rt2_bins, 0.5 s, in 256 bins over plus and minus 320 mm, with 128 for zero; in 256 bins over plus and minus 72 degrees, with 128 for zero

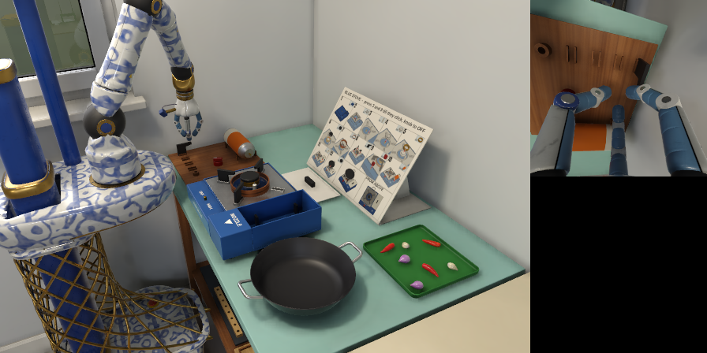R 335 243 110, -1 13 -99, 28 95 12, 23, tips 0 -20 147, 17 10 147, -17 10 146. Base. Camera 54 -1198 738, 32 81 -50, 92 -39 -5

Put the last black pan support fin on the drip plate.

0 120 145 127 130 124 155 213 128 128 128 128 128 128 128 128 128 128 128 128
